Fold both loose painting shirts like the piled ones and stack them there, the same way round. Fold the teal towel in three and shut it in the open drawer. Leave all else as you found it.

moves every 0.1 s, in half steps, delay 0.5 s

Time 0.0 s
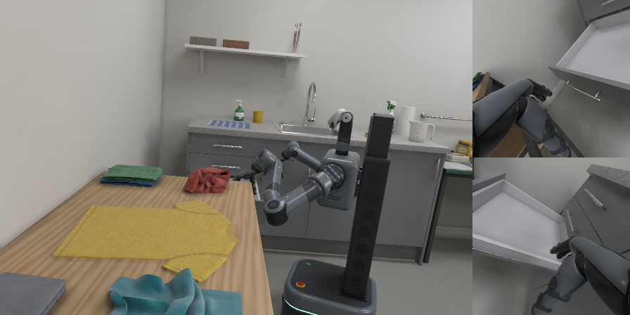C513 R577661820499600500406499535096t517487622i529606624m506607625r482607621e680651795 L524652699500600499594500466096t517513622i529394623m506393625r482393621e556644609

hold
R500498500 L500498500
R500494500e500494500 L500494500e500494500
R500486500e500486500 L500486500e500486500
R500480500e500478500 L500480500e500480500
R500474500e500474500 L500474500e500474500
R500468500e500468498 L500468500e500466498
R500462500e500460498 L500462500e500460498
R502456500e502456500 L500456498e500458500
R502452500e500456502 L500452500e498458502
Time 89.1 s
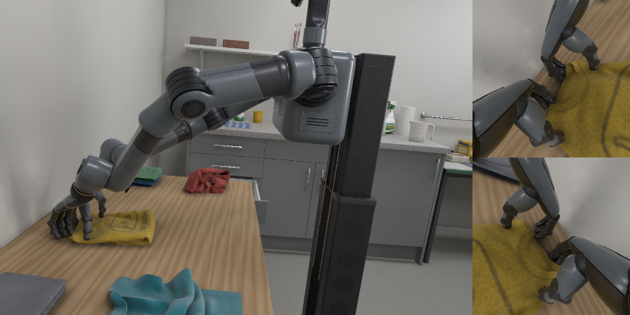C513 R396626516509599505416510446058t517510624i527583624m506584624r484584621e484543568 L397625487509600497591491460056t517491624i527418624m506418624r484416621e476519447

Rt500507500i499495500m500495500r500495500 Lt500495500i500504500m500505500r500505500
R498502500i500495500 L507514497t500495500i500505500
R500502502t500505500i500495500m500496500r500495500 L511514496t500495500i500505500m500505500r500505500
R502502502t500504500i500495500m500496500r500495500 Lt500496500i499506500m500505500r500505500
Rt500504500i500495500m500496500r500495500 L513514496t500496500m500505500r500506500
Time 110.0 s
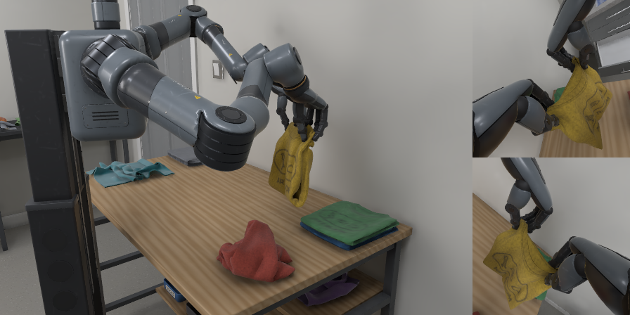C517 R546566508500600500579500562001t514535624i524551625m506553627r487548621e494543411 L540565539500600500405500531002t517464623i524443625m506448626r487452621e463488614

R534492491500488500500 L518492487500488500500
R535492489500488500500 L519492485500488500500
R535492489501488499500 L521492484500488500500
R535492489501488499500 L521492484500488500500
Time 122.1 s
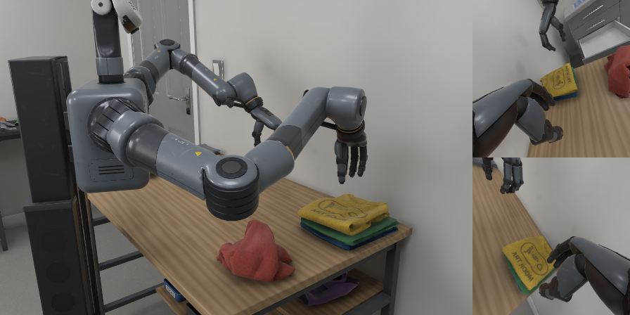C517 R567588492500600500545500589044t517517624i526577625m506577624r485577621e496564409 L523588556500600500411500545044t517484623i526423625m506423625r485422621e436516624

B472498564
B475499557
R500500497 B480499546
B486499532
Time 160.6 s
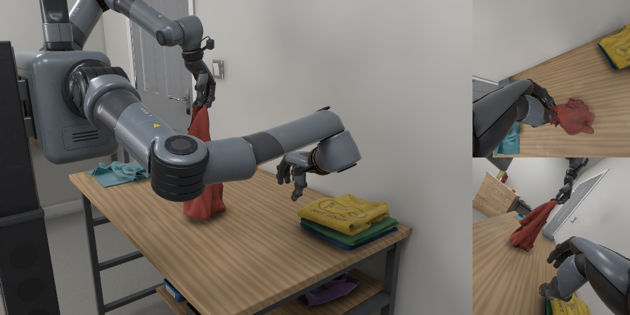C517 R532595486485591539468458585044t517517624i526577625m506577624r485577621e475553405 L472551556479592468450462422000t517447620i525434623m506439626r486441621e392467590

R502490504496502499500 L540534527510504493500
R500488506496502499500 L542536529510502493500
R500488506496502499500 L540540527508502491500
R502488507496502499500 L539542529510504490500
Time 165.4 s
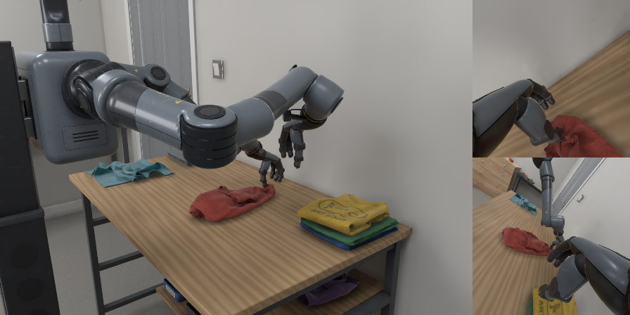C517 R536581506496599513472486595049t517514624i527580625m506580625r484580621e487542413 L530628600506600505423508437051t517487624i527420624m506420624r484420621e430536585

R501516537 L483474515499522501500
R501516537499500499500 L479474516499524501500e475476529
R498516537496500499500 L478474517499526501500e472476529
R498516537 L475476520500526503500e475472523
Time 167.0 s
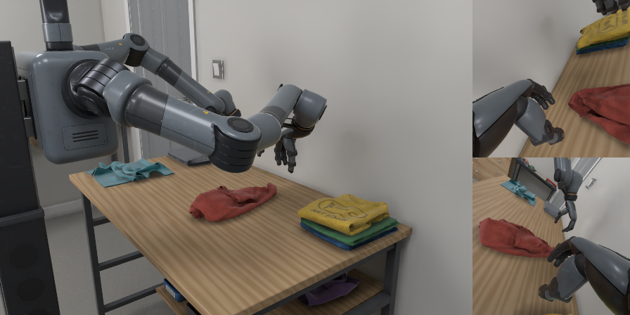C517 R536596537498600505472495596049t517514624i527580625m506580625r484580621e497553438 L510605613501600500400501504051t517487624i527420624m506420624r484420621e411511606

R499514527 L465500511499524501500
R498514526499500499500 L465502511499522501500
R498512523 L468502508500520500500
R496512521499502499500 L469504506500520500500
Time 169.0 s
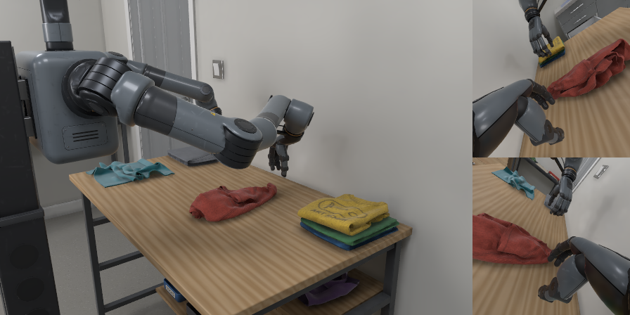C517 R532606557501600500471500596054t517512624i527582625m506582624r484582621e499557457 L487606620500600499417500555051t517487624i527420624m506420624r484420621e389525618

R475512532503494497500 L493502504
R475512532501494496500 L493500504499502499500
R475514532501494496500 L493500504
R477516533501496496500e496502521 L492500506
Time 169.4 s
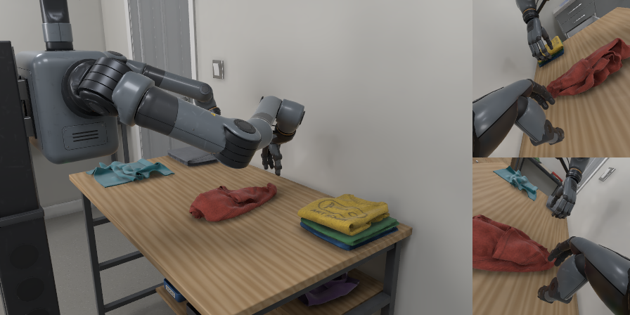C517 R528607563503600501468500595055t517511624i527583625m506583624r484583621e498558461 L485606621499600500417499556051t517487624i527420624m506420624r484420621e388525618

R477518533501494496500 L492500506
R478518529503494494500 L492500506
R478522529503494494500 L492502503
R478524529 L492502503500502500500
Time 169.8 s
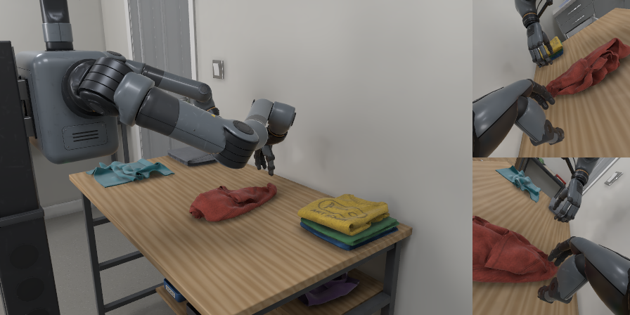C517 R523609570506600502464500593055t517511624i527583625m506583624r484583621e497560466 L484607622500600500418500557051t517487624i527420624m506420624r484420621e387525618

R478526532503496497500 L492500506
R478530529503496497500 L493500507
R484532523501496496500 L493502504
R489532517 L493500504
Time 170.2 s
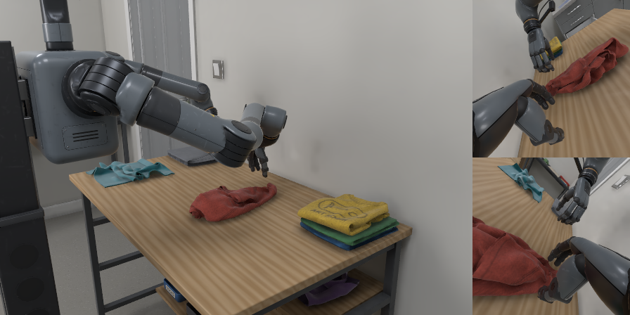C517 R517614578509599504460500592055t517511624i527583625m506583624r484583621e496561471 L482607623500600500418500557051t517487624i527420624m506420624r484420621e386525619

R492532509501498499500 L493500504
R497532503 L494500503500502500500
R500532500 L494500503
R500530500 L494500503
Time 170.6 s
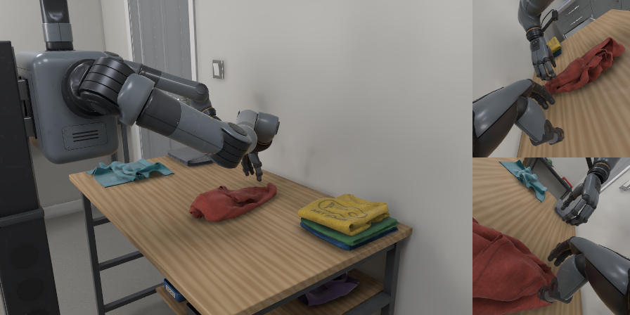C517 R512620584511599506457500590055t517511624i527583625m506583624r484583621e493563476 L480607624500600499418500558051t517487624i527420624m506420624r484420621e384525619

R500528500
R499524499 L496500502
R500514500
R500504500
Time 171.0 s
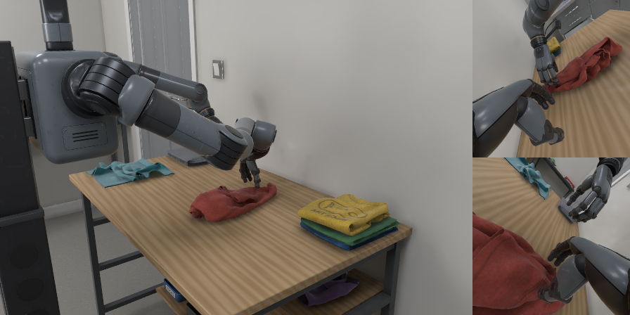C517 R511627586512599506456500590055t517511624i527583625m506583624r484583621e491565479 L479607625500600500419500558051t517487624i527420624m506420624r484420621e383525619

hold
hold
L500500500
R500502500t500505500i500495500m500495500r500495500
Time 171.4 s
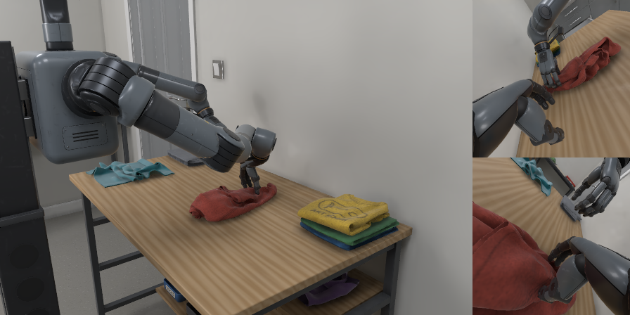C517 R511633586512599506456500590055t517511624i527583625m506583624r484583621e489567481 L478607626500600500419500558051t517487624i527420624m506420624r484420621e382525619

R500506500
R500508500t500505500i500495500m500495500r500495500
R500506500t500504500i500495500m500495500r500495500
R500504500t500504500i500495500m500495500r500495500
Rt500504500i500495500m500495500r500495500
Rt500504500i500495500m500495500r500495500
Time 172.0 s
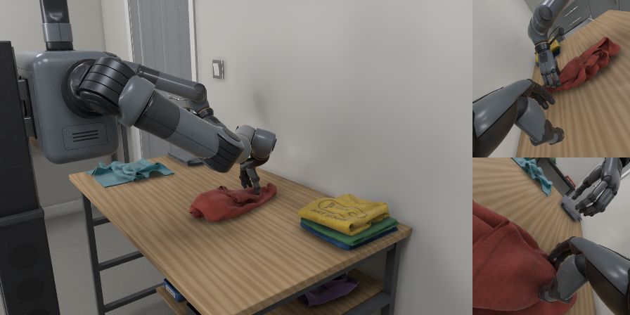C517 R511633586513599506456500590053t517512624i527581625m506582625r484582621e489567481 L478607626500600500419500558051t517487624i527420624m506420624r484420621e382525619

Rt500504500i500495500m500495500r500495500
Rt500505500i500495500m500495500r500495500
R500502500t500505500i500495500m500495500r500495500
Rt500506500i500495500m500495500r500495500
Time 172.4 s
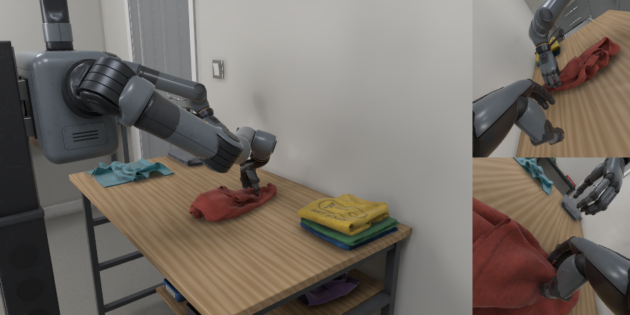C517 R511634586513599506456500590042t517517624i526575625m506575625r485576621e488567481 L478607626500600499419500558051t517487624i527420624m506420624r484420621e382525619

Rt500506500i500495500m500495500r500495500
Rt500505500i499495500m500495500r500495500
Rt500506500i499495500m500495500r500495500
Rt500506500i499494500m500495500r500495500
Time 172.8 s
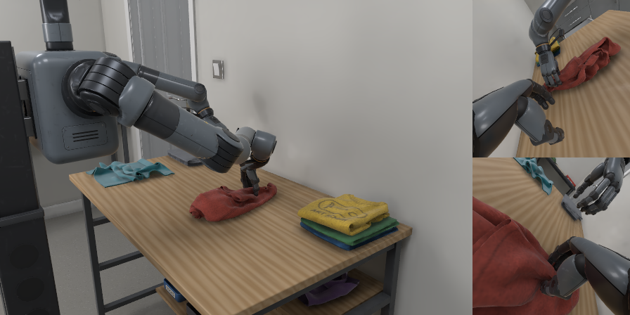C517 R511635586513599506456500590030t517522624i525568625m506568625r485569621e488567481 L478607626500600499419500558051t517487624i527420624m506420624r484420621e382525619

Rt500506500i499494500m500495500r500495500
Rt500507500i499494500m500495500r500495500
Rt500507499i499493499m500494499r500495500
Rt500508499i499492499m500494499r500495500
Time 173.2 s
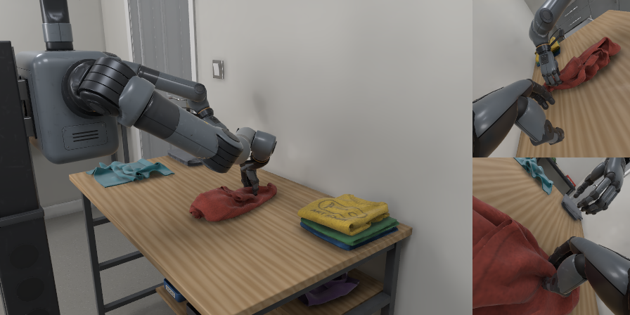C517 R511635586513599506456500590017t517529624i525562625m506562625r486562621e488567481 L478607626500600499419500558051t517487624i527420624m506420624r484420621e382525619

Rt500504498i499492498m500494499r500495500
Rt500505499i500496499m500494500r500495500
Rt501507498i500496499m500498499r500496500
Rt503524493i499489496m500495497
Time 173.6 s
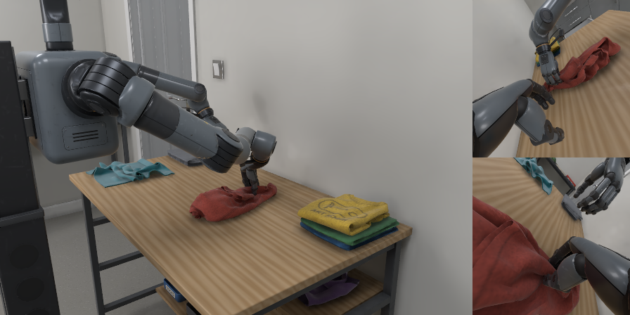C517 R511635586513599506456500590006t517534625i524556625m506557625r487556621e488567481 L478607626500600499419500558051t517487624i527420624m506420624r484420621e382525619

Rt505539483i498480491m500490494
Rt507548474i498473486m500486492
hold
hold
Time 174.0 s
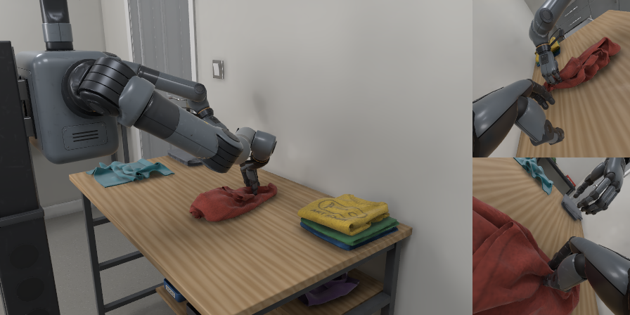C517 R511635586513599506456500590003t516532625i524551625m506552626r487550621e488567481 L478607626500600500419500558051t517487624i527420624m506420624r484420621e382525619

R499488499
R500476497
R501470496
R504466496
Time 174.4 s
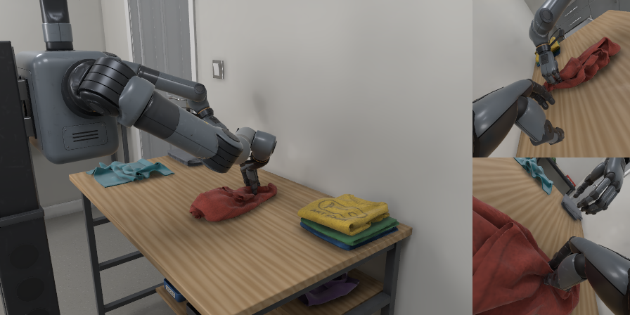C517 R511635586513599506456500590001t516535625i524551625m506553625r487548621e488567481 L478607626500600500419500558051t517487624i527420624m506420624r484420621e382525619

R506462494
R505462491
R508464488500504500500
R508466486499510501500
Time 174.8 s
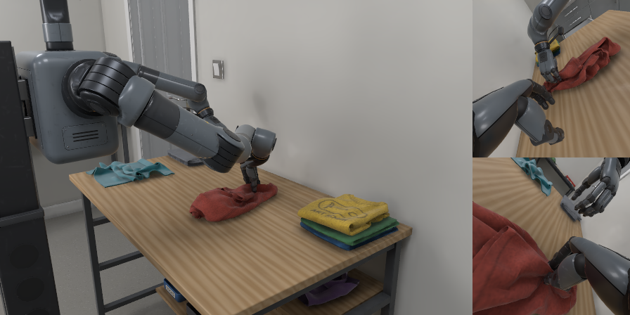C517 R511632585513599506456500590001t516535625i524551625m506553626r487548621e489567480 L478607626500600499419500558051t517487624i527420624m506420624r484420621e382525619

R512468481499514501500e515488476
R514470480500514503500
R515474478500512503500
R515478478499512504500
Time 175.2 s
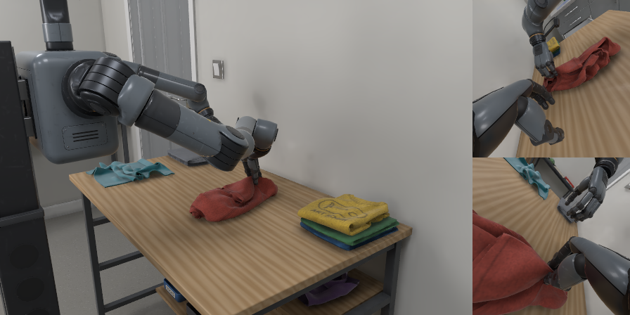C517 R512624584513599506457500590001t516535625i524551625m506553626r487548621e491565477 L478607626500600499419500558051t517487624i527420624m506420624r484420621e382525619

R515482481499510501500
R511488483499508501500
R507492487
hold
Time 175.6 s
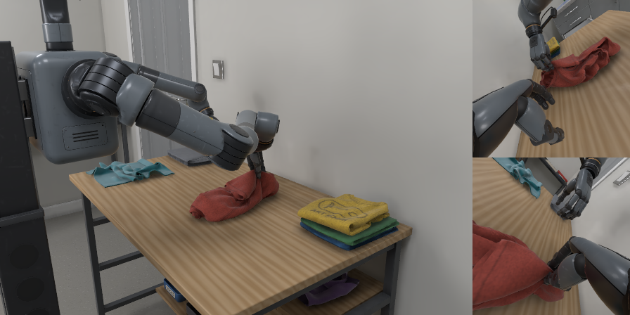C517 R515617580512599505465500594000t515535625i524551625m506553626r487548621e494563472 L478607626500600499419500558051t517487624i527420624m506420624r484420621e382525619

hold
hold
hold
hold
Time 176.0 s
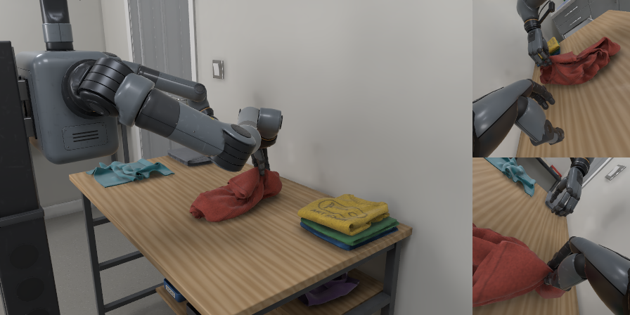C517 R518613576510599503472500596000t515535625i524551625m506553626r487548621e495562468 L478607626500600499419500558051t517487624i527420624m506420624r484420621e382525619

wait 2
R507498493 L503502494t500497500i500501500r500502500
R515494484 L505506489t500490499i500505500m500503500
R522494477 L507508484t500497500i500501500m500501500
R523494473 L507508481t500490499i500506500m500504500
R525494471 L508510480t500504500i500499500m500501500
R526494473 L508510480i500499500e510494498
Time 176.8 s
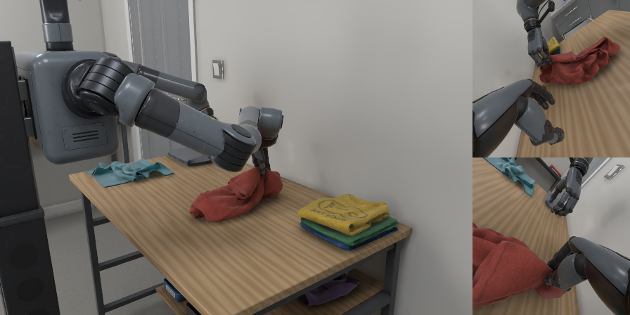C517 R518613576510599503472500596000t515535625i524551625m506553626r487548621e496562467 L478607626500600500419500558051t517487624i527420624m506420624r484420621e382525619

R525496471499502501500 L509510479
R523498473499504501500 L511510477
R523500473499510501500 L509514476
R522502474500514503500 L509514476
